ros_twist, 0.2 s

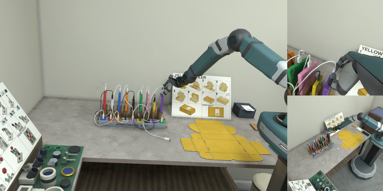R 424 -648 187, 48 -14 -87, -4 -99 14, 2, tips 18 33 107, 20 56 109, 7 45 62. Base. Camera 719 731 707, -12 -92 -37, -99 9 10

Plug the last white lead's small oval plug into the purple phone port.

twist: {linear: {x: -0.010, y: 0.000, z: -0.006}, angular: {x: -0.28, y: -0.13, z: 0.01}}
gripper: {position: 0.000}
thumb: {thumb_x: 0.000, thumb_y: 0.000, thumb_z: 0.000}
index: {index_x: 0.000, index_y: 0.000, index_z: 0.000}
middle: {middle_x: 0.000, middle_y: 0.000, middle_z: 0.000}
cmd_vel: {linear: {x: 0.000, y: 0.000}, angular: {z: 0.00}}
